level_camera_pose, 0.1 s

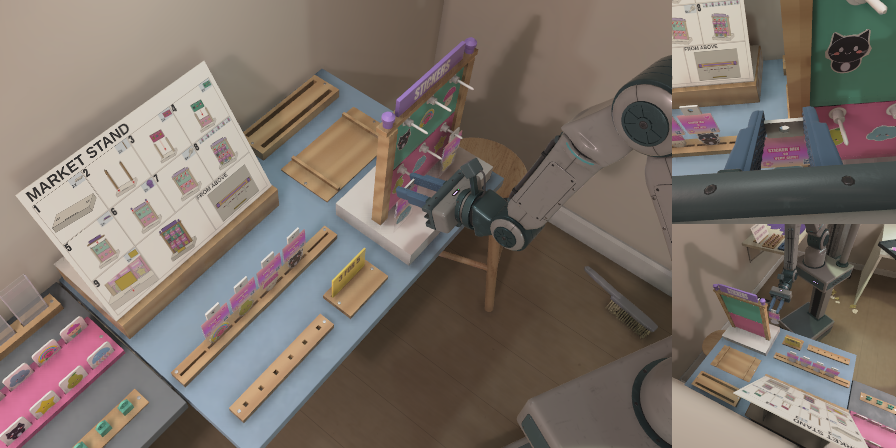R 140 994 765, -71 35 61, 65 0 76, 31. Base. Camera 1218, 0 83 57, 100 -1 0
R535748441429535561565500576031 B500500500

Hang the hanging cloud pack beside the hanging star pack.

R545752450429535561565500576030
